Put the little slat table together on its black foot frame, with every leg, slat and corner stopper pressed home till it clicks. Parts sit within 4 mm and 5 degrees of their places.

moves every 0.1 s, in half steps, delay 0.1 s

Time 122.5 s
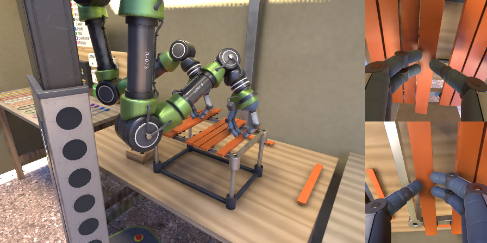C522 R553584435501600500421501562011t500487643i512514644m488514645e469563399 L518577462500600500579500439010t500513643i512486646m488486646e426564493

hold
hold
hold
hold
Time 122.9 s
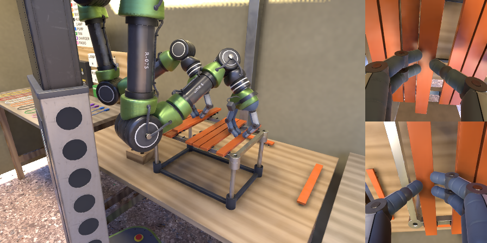C522 R553584435501600500421501562011t500487643i512514644m488514645e469563399 L518577462500600500579500439010t500513643i512486646m488486646e426564493

L502504499
L503504498
hold
hold
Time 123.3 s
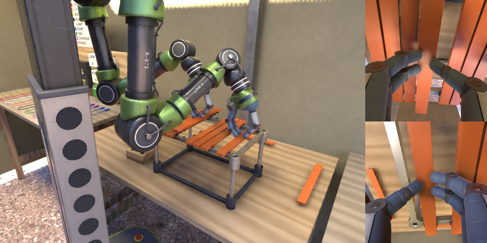C522 R553584435501600500421501562011t500487643i512514644m488514645e469563399 L519577461500600500579500439010t500513643i512486646m488486646e426564493

hold
hold
L497508499
L496514500500502500500
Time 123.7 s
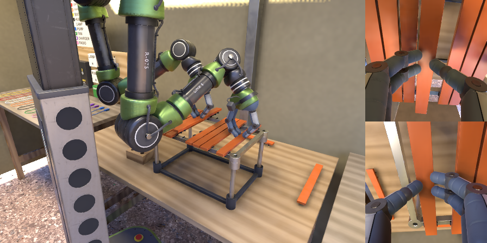C522 R553584435501600500421501562011t500487643i512514644m488514645e469563399 L519577461500600500579500439010t500513643i512486646m488486646e426564493

L494520501
L496524500
L498528501
L498532501
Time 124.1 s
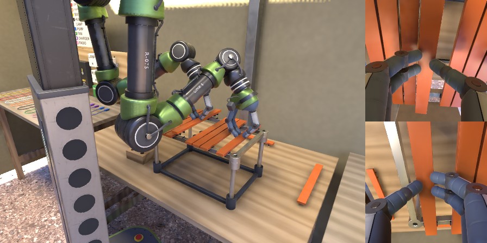C522 R553584435501600500421501562011t500487643i512514644m488514645e469563399 L518580461500600500578500438010t500513643i512486646m488486646e424564493

L498536501
L498536501
L500534500
L500530500
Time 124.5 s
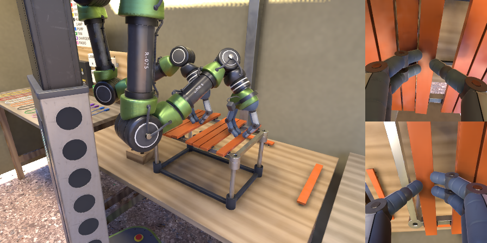C522 R553584435501600501421501562011t500487643i512514644m488514645e469563399 L518584461500600500578500438010t500513643i512486646m488486646e423564494

L501530502
L501532502501500502500
hold
hold
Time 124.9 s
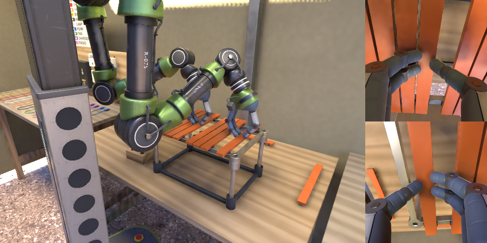C522 R553584435501600501421501562011t500487643i512514644m488514645e470563399 L518584461500600500578500438010t500513643i512486645m488486645e423564494

hold
R501518502t500509497i500492499m500491498 L499518503t500491497i500508498m500508498
R501506502t500507498i500493499m500493499 L499506503t500496499i500504499m500504499
R499494503t500506498i500494499 L499492503t500503501i500499501m500499501
